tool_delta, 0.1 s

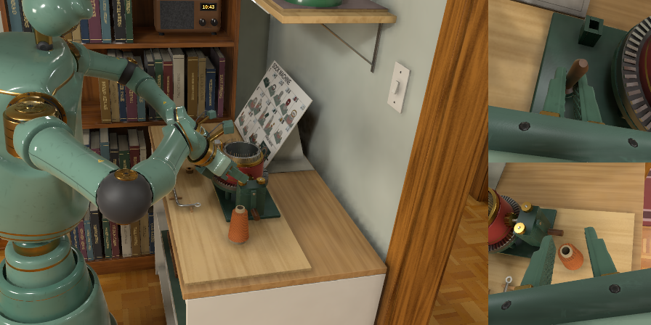R 22 642 1122, 63 64 43, 55 1 -83, 35. L -27 816 1529, 69 70 17, 24 -1 -97, 10. Base. Camera 882, 3 48 88, 100 -6 0

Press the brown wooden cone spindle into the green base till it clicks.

L498501501500500500490 B500500500
